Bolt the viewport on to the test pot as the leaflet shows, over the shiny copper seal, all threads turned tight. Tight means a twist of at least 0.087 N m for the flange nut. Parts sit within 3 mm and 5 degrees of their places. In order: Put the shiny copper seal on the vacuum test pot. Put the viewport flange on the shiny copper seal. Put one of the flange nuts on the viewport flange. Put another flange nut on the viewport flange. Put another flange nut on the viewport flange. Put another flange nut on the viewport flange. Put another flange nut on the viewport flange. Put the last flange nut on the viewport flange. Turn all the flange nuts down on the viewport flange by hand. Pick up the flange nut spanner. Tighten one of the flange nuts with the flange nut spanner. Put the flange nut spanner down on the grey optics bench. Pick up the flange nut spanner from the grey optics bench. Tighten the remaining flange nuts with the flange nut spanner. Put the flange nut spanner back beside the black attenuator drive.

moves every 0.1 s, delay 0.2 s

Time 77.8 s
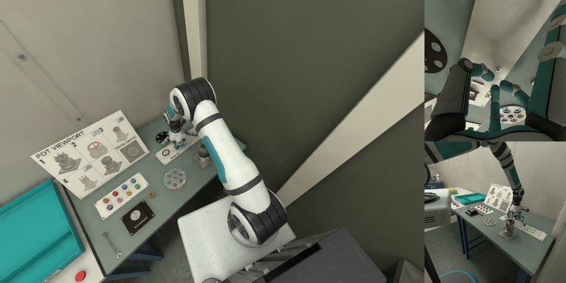C553 R454716403500600500529500404017t500484632i613463629m509514632r490513632l391465633e492578344

hold
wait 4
R502498500
hold
hold
R501499500
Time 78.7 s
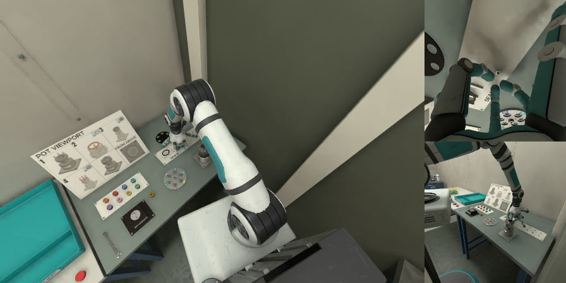C553 R455717403500600500529500404017t500484632i613463629m509514632r490513632l391465633e492578345

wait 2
R503501500
R505504500
R505508501
R505510500
R503509500
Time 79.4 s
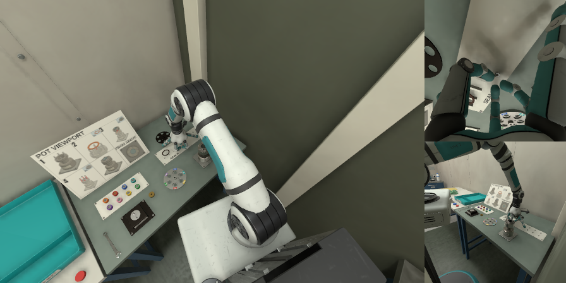C553 R456718403500600500529500404017t500484632i613463629m509514632r490513632l391465633e493579345

R502507500
R501504499
R501502499
Rl497499498
Rl497499497
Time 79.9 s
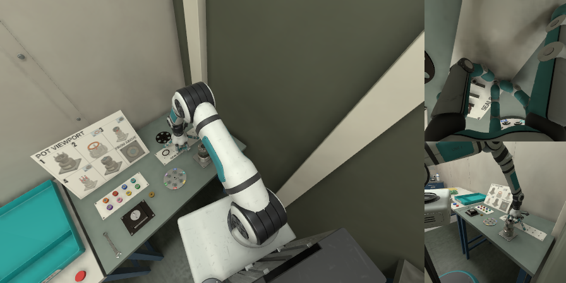C553 R456722403500600500529500404017t500484632i613463629m509514632r490513632l391465633e492582347

Rm500500501l495498495
Rt500499501l497499497
Rt500502501m499498501r501498501
Rt500504500m498496500r503497500
Rt500505500m497496500r503496500
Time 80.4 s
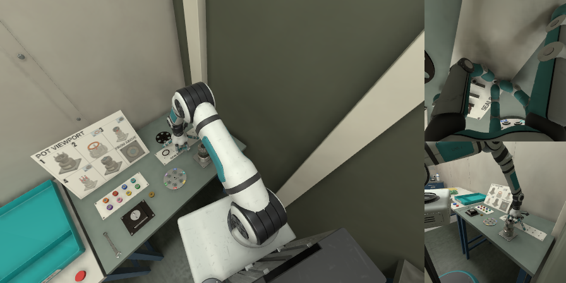C553 R456722404500600500529500404016t500484632i613463629m509513632r490513632l387463629e492582347

Rt500505500m497496500r503496500
Rt500504500m497496500r503496500
Rt500500499m500499500r501500500
Rt500503497i499501501m498498497r502498497l503501503
Ri497501503l505502505
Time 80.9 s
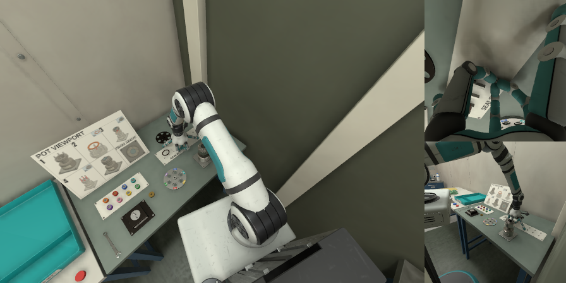C553 R456722404500600500529500404006t500489633i613463629m507509633r493509633l387463629e492582347

Rt500504498i497501503m497497498l506502505
Ri497501503l503501503
hold
Rl503501502
Ri499500501r503498499l501500501
R502499499
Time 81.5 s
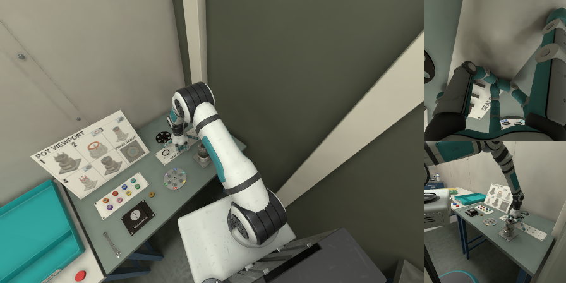C553 R456722404500600501529501404006t500490632i609465633m507509632r493509632l392465634e492582347

R502497499l503501502
R501494499l501500501
R501488499
R501479499t500504497i499500501m497497497r503497497l502501501
R502468499i498501501m497496497r503496497l501501501
R506461497t500505496i498501502m497496496l502501501
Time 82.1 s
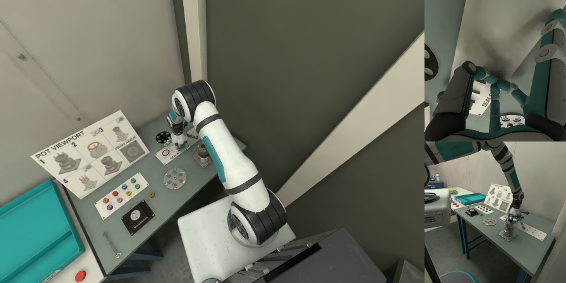C553 R456717403500600500529500404006t500490632i608465633m507509633r493509633l393465635e493578345

R515460492499500500500i498501502m496495496r504496496l504501503
R524463487499501500500t500506496i495501503r504495496
R531468482500505500500t500507495i497501502m496495495r504495495l506502504
R535473480500513500500i498501502m495494495
R533478480499525500500t500508494i495502503m495494494r505494495l504501502
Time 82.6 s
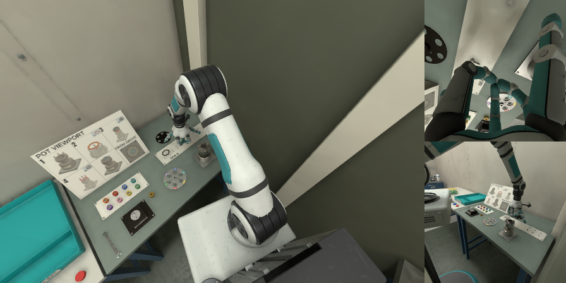C553 R464699399500600500527500404005t500490632i603466637m507509633r493509633l398467638e499565338

R530481483499534499500r505494494l505501503
R527485485499536499500t500509493m495493493r506493494l505502503
R522489487500532500500i495502503r506493493l506502503
R515496491500522500500i493502504
R508500496499511499500t500509492l504501502
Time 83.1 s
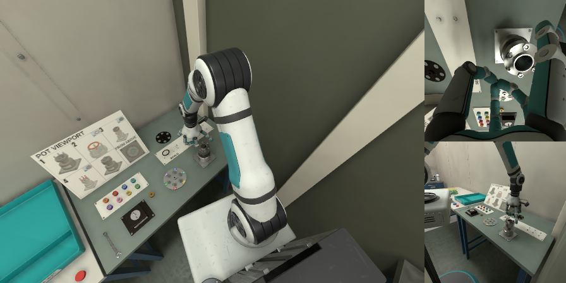C553 R479689390500600500475500403005t500490633i597469641m507509633r493509633l405469642e510551329

R504501499499504499500
hold
R501499499i498501501m494493493
hold
R502500499
R505502499
